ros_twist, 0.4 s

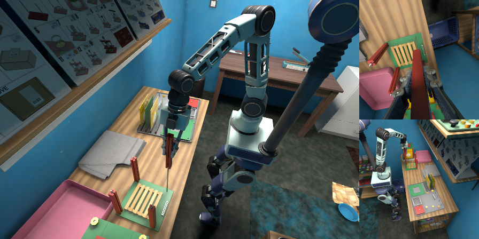R 334 346 346, 2 27 -96, -100 4 -1, 21. Base. Camera 209 768 928, 16 -71 -68, -96 -28 7

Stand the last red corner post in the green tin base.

twist: {linear: {x: -0.002, y: -0.008, z: -0.010}, angular: {x: 0.06, y: -0.02, z: 0.00}}
gripper: {position: 0.009}
cmd_vel: {linear: {x: 0.000, y: 0.000}, angular: {z: 0.000}}
